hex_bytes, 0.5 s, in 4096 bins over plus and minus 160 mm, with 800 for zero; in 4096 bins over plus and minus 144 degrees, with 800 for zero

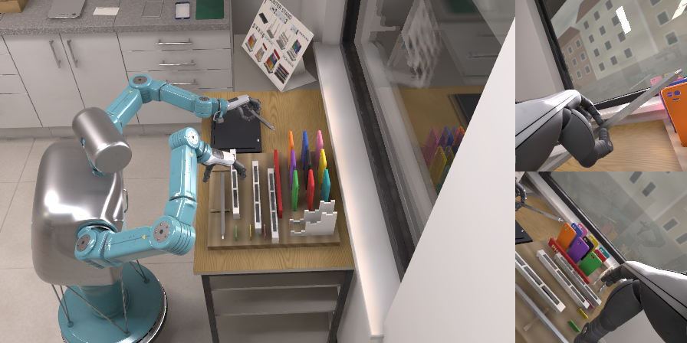R -114 1191 1043, 0 100 0, 98 0 18, 96, tips 15 -12 123, 21 106 124, 4 106 125. L -7 1318 1480, 69 72 -4, -62 57 -54, 2, tips 18 -33 107, 19 -57 109, 6 -45 63. Base. Camera 1466, 0 75 67, 100 0 0

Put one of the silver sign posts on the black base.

8008008008008008000008008008008008008008008008006D96447F08DC84475AFFF800800800800800800800800800800800800
